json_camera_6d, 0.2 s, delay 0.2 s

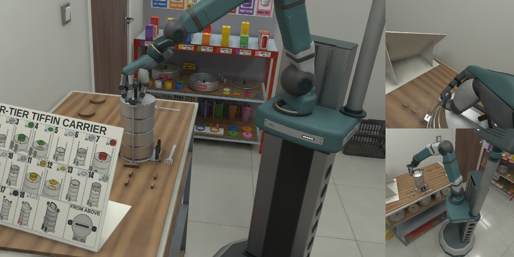R -180 -90 1224, -8 98 20, -99 -10 5, 11, tips 13 29 124, 18 64 125, 7 45 63. Base. Camera 1620, 6 -89 -45
{"arm": {"position": [-0.180, -0.090, 1.224], "rotation": [-0.072, 0.197, -0.978, -0.994, -0.097, 0.053], "gripper": 0.011, "thumb": [0.013, 0.029, 0.124], "index": [0.018, 0.064, 0.125], "middle": [0.007, 0.045, 0.063]}, "base": [0.000, 0.000, 0.000]}

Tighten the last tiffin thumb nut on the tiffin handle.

{"arm": {"position": [-0.180, -0.091, 1.224], "rotation": [-0.074, 0.196, -0.978, -0.993, -0.100, 0.055], "gripper": 0.017, "thumb": [0.013, 0.024, 0.124], "index": [0.019, 0.068, 0.125], "middle": [0.007, 0.045, 0.063]}, "base": [0.000, 0.000, 0.000]}
